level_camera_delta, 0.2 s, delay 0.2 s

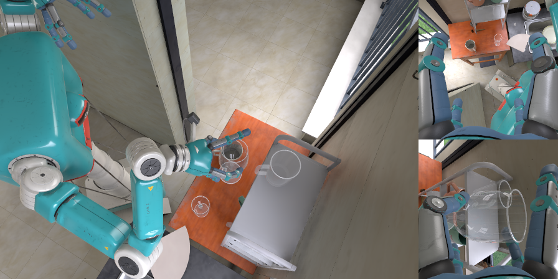R 48 702 231, 85 50 17, 35 -29 -89, 66, tips 0 -42 123, 84 0 118, 0 38 123, -84 0 118. L -294 557 492, 48 81 -34, 1 -39 -92, 126, tips 0 73 123, 73 0 123, 0 -73 123, -73 0 123. Camera 2153, -1 93 37, 100 1 0

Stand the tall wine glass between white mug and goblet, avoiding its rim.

R498579558500505500485t500517496i501500500m500477494r499500500 L500500500500500500500
